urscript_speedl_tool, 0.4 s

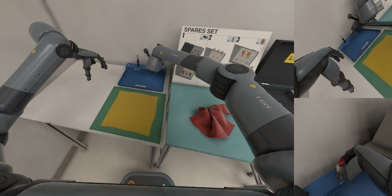R 56 442 677, -33 70 63, 88 -2 48, 33, tips 16 21 124, 26 70 125, 6 71 125, -14 42 57. L -255 334 455, -1 100 0, -45 -1 -89, 90, tips 17 7 124, 28 -100 125, 6 -100 125, -13 -40 67. Base. Head 2 50. Camera 1257, 0 77 64, 100 0 0

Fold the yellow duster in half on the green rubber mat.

speedl(in_tool([-0.034, -0.037, -0.099, 0.07, -0.16, -0.16]), a=5) # right
rq_move(99) # right
set_thumb([-0.001, -0.037, 0.001]) # right
set_index([0.003, 0.039, 0.001]) # right
set_middle([0.000, 0.039, 0.001]) # right
set_ring([-0.001, -0.001, 0.012]) # right
speedl(in_tool([0.086, 0.024, 0.081, 0.00, 0.00, 0.02]), a=5) # left
rq_move(23) # left
set_thumb([0.000, 0.005, -0.003]) # left
set_index([0.000, 0.000, 0.000]) # left
set_middle([0.000, 0.003, 0.000]) # left
set_ring([0.000, 0.000, 0.000]) # left
set_base([0.000, 0.000, 0.000])
set_head([0.00, 0.00])
